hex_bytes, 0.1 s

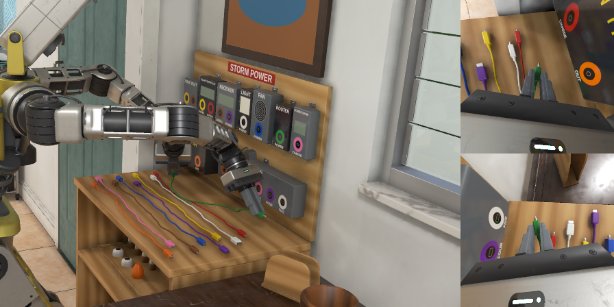R 117 590 1572, 48 77 -42, -66 0 -75, 12. L -142 614 1941, -2 78 63, 100 -3 8, 12. Base. Camera 665, 2 27 96, 100 -7 0

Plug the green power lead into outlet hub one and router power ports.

84B7F377F89880074CFFF7B08687967567E4894FFF800800800
